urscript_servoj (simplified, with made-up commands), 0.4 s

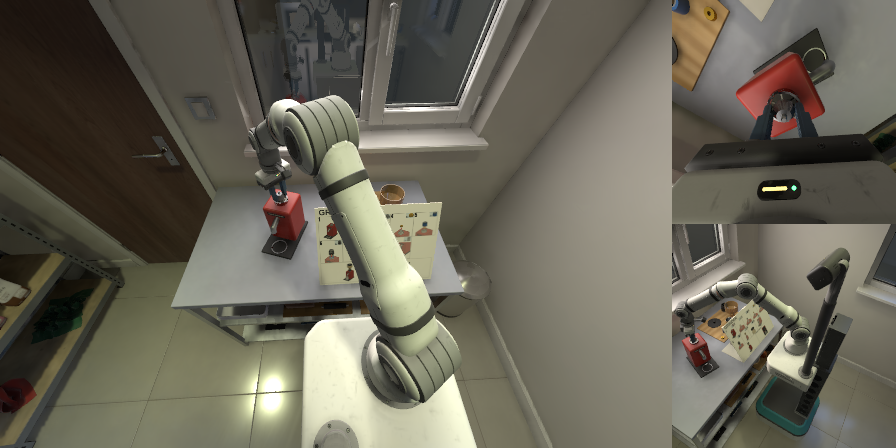R joints -31 43 80 0 58 165, 601 320 1022, -1 0 -100, -71 70 0, 31. Torso joints 576. Base. Camera -1 146 1600, 62 -3 -78, -5 -100 0
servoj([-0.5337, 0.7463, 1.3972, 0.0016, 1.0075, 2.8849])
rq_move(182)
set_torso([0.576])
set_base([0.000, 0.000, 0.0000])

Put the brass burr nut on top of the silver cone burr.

servoj([-0.5337, 0.7471, 1.3963, 0.0016, 1.0077, 2.8848])
rq_move(148)
